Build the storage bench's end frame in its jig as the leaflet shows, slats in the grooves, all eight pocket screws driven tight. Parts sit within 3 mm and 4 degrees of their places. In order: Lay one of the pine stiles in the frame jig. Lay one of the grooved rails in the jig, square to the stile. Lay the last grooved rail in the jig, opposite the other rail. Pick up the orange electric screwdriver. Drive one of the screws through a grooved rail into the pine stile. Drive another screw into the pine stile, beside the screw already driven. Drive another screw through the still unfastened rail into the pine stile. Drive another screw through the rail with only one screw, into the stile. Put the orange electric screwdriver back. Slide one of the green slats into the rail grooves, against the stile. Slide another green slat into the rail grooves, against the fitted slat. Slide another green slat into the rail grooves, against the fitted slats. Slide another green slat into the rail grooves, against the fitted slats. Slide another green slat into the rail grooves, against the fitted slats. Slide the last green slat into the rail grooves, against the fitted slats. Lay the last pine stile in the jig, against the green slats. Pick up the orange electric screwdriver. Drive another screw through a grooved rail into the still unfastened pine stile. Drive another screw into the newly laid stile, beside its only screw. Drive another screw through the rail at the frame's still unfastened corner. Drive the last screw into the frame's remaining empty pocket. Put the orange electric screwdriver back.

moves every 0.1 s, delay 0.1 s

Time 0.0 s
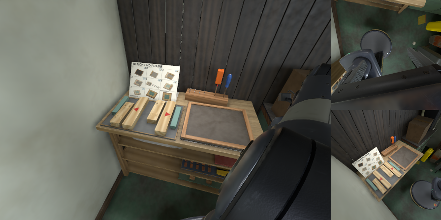C539 R583595318499600500598501521110e523531260 E488538

hold
B502502498
B509506492
B518511485
B528517477
B536522470
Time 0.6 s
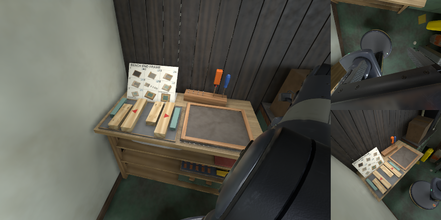C539 R583595318499600500598501521110e524531259 E488538

B542526464
B548529459
B552531457
B555532454
B558533452
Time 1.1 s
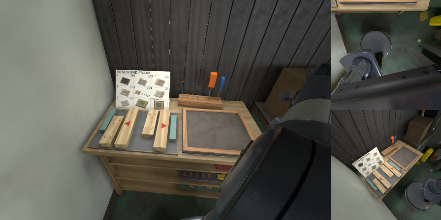C539 R583595318499600500598501521110e526531257 E488538

B558533452
B556533453
B551531457
B546528461
B540524466
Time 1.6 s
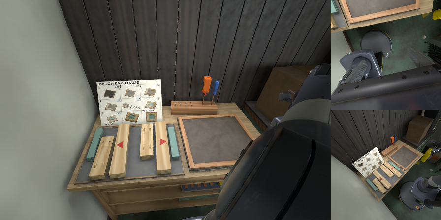C539 R583595318499600500598501521110e526531257 E488538

B533520471
B525515478
B517511485
hold
hold
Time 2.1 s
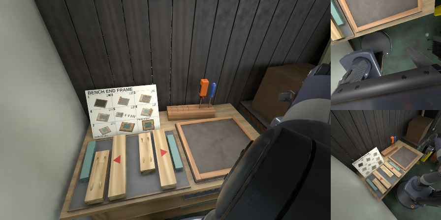C539 R583595318499600500598501521110e524531259 E488538

hold
hold
hold
E496505
E483520
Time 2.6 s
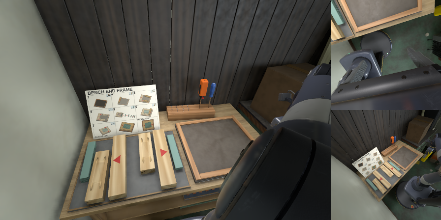C539 R583595318499600500598501521110e523531260 E488538

E469538
E464544
E473533
hold
hold
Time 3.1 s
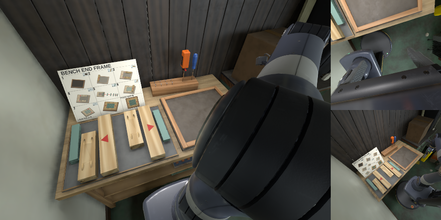C548 R570592331499600500594501534110e519527265 E480548

hold
hold
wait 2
R488505504500500500463
R475511509
R462516514
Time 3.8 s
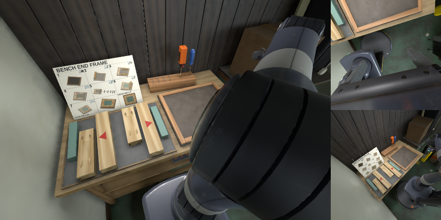C549 R567592332499600500594501535104e518527264 E480549

R454520517
R447523519
R446524519
R447525519
R446526520501501501500
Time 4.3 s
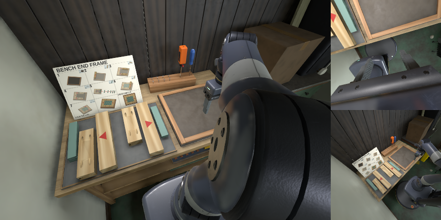C549 R542603341500600499594500535073e522527262 E480549

R447527519
R447528519
R448529519
R448530519
R449531518
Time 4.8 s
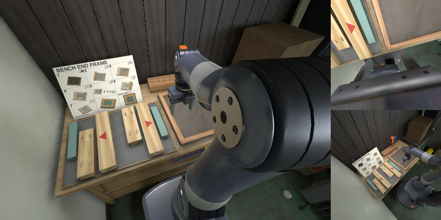C549 R513619351500600499594500534073e524527275 E480549

R449532518
R450532518
R450533518
R454536517
R461536514
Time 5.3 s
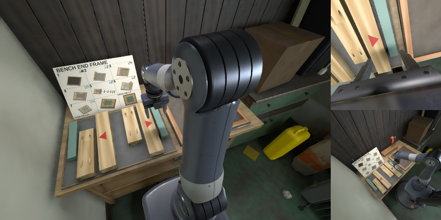C549 R485636360500600499594500534073e514530296 E480549

R475535509
R490530505
R498517502
R500505500
R501500500501500500500
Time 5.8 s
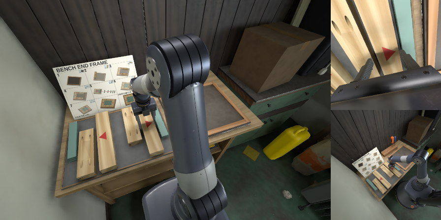C549 R473652364500600500594500534073e504537309 E480549

hold
hold
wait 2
R501499499
R502499499
hold
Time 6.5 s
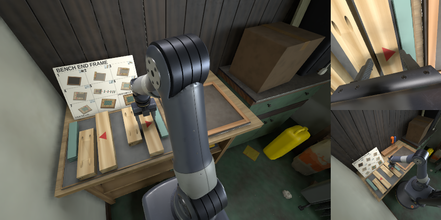C549 R474652364500600500594500534073e504537309 E480549

R501499500
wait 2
R502509499499501500503
R504518498
R503520498
R501516499
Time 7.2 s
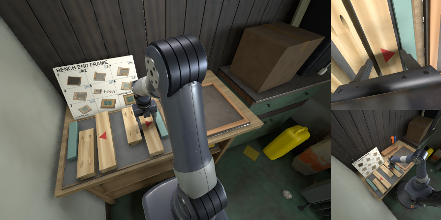C549 R474656364500600499594500533076e503538311 E480549

R498509498
R496503498
hold
R500499499
hold
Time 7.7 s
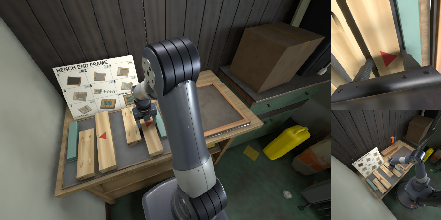C549 R473661363500600499594500533076e501540314 E480549

R501500500
R501503500
R501507500
R501509499
R500508499
R500504499
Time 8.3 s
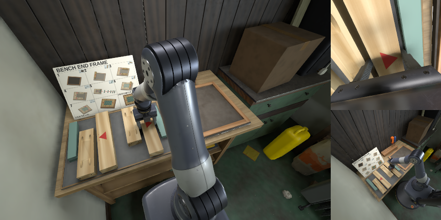C549 R474663363500600499594500533076e501541315 E480549

hold
R501500500500500500460
R501500500500500500460
R500500500500500500460
R500499500500500500490
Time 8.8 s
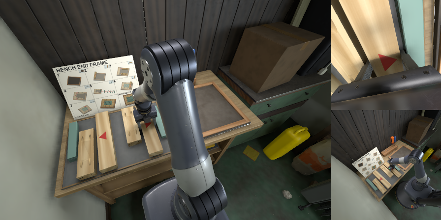C549 R474665363501600499594500533070e500542316 E480549

R500499500500500500490
R500499500500500500490
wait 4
R501487499
R502474500
R505464502
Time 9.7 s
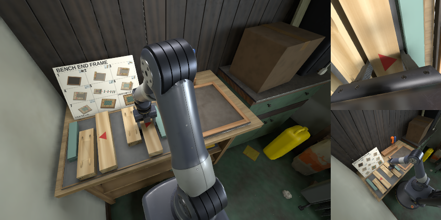C549 R474663363501600499594500533070e501541315 E480549

R511461505
R524469513
R536481520
R544490524501500500500
R548494527
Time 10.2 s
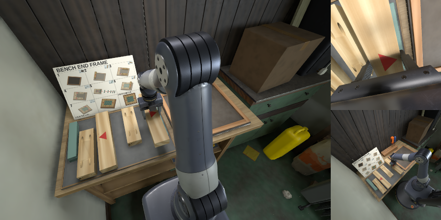C549 R483647369500600499594500533070e509536309 E480549

R550498528502500501500
R549502528503500501500
R545508525
R539514521502500500500
R529518514
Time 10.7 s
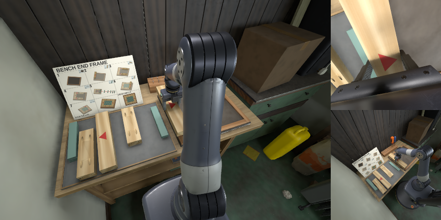C549 R509648384499600502594500534070e518538316 E480549

R518518507501500500500
R508511503
hold
hold
hold
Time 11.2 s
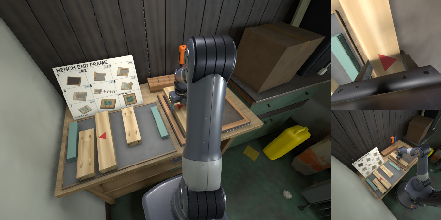C549 R517655388498600504594500534070e522542322 E480549

hold
hold
R499498498
hold
R500498499
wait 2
R500502499
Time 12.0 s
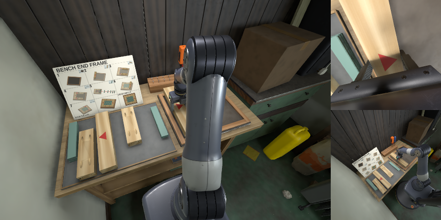C549 R517655388498600504594500534070e522541322 E480549

R500506499501500500500
R500507499
R500506499
R501504496
R502501493
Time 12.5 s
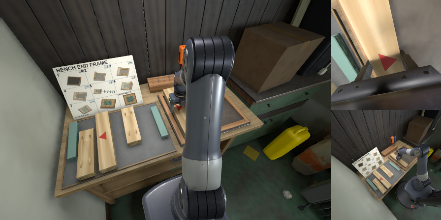C549 R517659388499600504594500534070e521543324 E480549

R502500495499500500500
R500501498498500500500
R500502498497500499500
R500502498498500499500
R499502498498500499500
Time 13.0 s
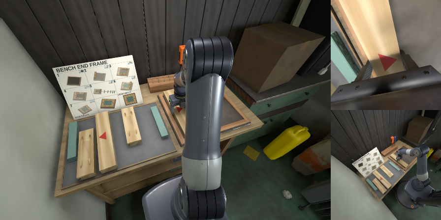C549 R517660387499600502594500534070e521543325 E480549

R499502499497500499500
R497501499
R495499498
hold
hold
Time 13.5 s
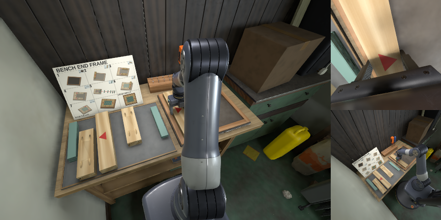C549 R516662387501600499594500534070e520545327 E480549

R499499499
R500500499500500501512
hold
hold
hold
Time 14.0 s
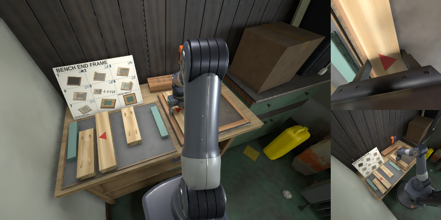C549 R516662387500600499594500534081e520545327 E480549

hold
hold
R500486500
R499471499500500500505
R494463497
R485463494
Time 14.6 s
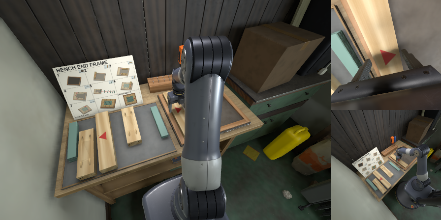C549 R515654386500600499594500534082e520542323 E480549

R469472489
R454485485
R445492482
R441495480500501500500
R440498480
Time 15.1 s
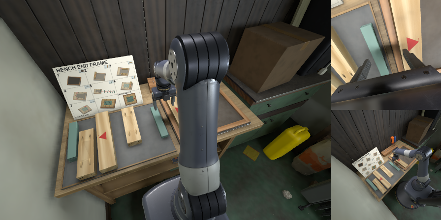C549 R493643379501600499594500534087e514537314 E480549

R440500480
R441503480500500501500
R442506480
R448511483
R455516485
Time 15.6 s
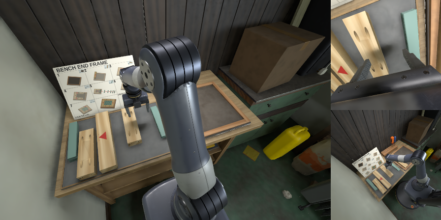C549 R461645368501600499594499533087e501538311 E480549

R472522491
R489525496
R498517499
R500505499
hold
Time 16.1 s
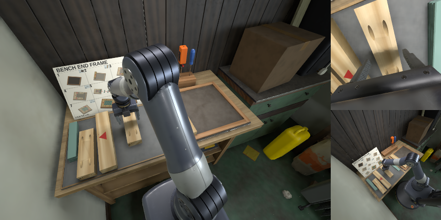C549 R451655365501600499594500533087e491544314 E480549

hold
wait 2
R502499500
hold
R502499500
hold
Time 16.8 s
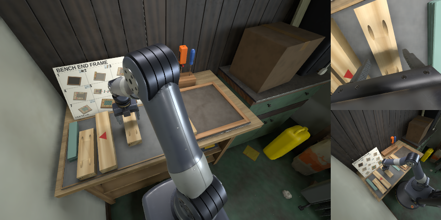C549 R451655365501600499594500533087e492544314 E480549

hold
hold
R501509499
R501519499
R501523500
R501520500
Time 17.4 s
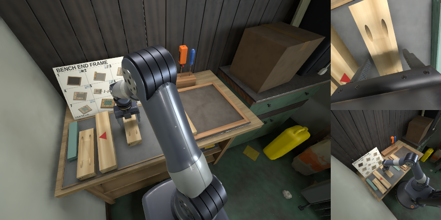C549 R451660365501600499594500533087e490545316 E480549

R501512499
hold
hold
R501499500501500501460
R501499500501500501460
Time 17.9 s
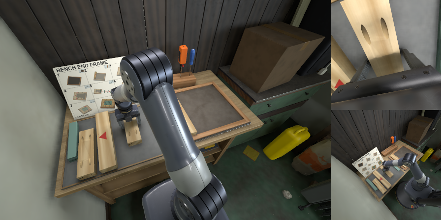C549 R451665365500600499594500533087e488547318 E480549

R501499500500500500460
R501499499500500500460
R501499500500500500490
R501499500500500500490
R501499500500500500490
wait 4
R501485499
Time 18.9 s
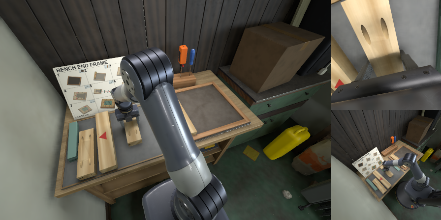C549 R451665365500600500594500533070e489547318 E480549

R502471500
R507462504500498500500
R514460509500494500500
R527472517500488500500
R539484526500482500500
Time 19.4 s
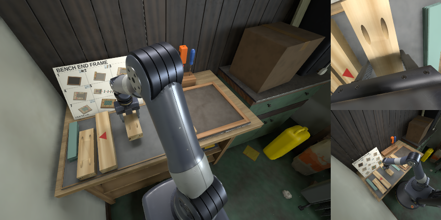C549 R454651367500600500593500537070e494542313 E480549

R547492532500479500500
R552493534500477500500
R554494535500476500500
R552494535501476500500
R553495535501475499500
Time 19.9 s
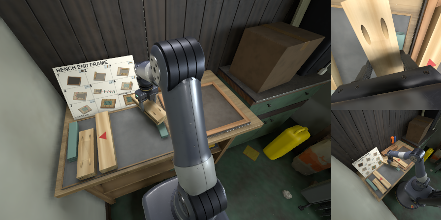C549 R478645384499600499571501570070e506542319 E480549

R553496535500475499500
R552497534500476500500
R552499534501476500500
R552500535501476500500
R552501535500476499500
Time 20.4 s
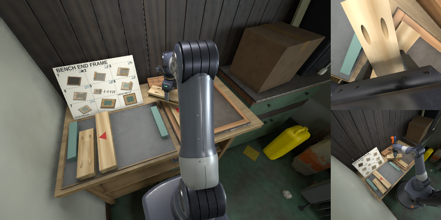C549 R506644404499600499532501595070e517547329 E480549

R552502534500476499500
R552503534501476500500
R549503532501477500500
R545504530500478500500
R534510524500482500500
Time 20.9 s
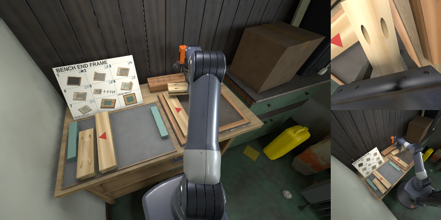C549 R534646423499600499486501599070e529561344 E480549

R522517517501487500500
R507523508501493500500
R496524502
R494514499
R498504499
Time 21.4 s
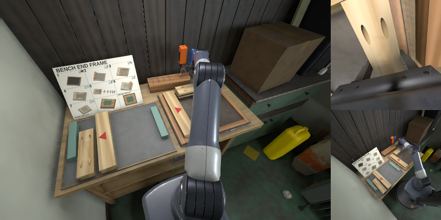C549 R544657431499600499466500594070e534574352 E480549

R500498499
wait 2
R499498499500499500500
R499500499
R499504499
R499507499
